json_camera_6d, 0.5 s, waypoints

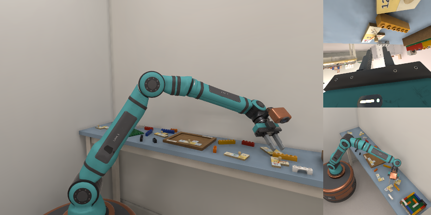R 508 175 869, 13 73 -67, 99 -2 17, 30. Camera 373, 0 -99 -15
{"arm": {"position": [0.508, 0.175, 0.869], "rotation": [-0.106, 0.679, 0.726, 0.986, -0.025, 0.167], "gripper": 0.030}}

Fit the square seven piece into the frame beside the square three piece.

{"arm": {"position": [0.513, 0.213, 0.859], "rotation": [-0.107, 0.682, 0.724, 0.985, -0.026, 0.169], "gripper": 0.031}}
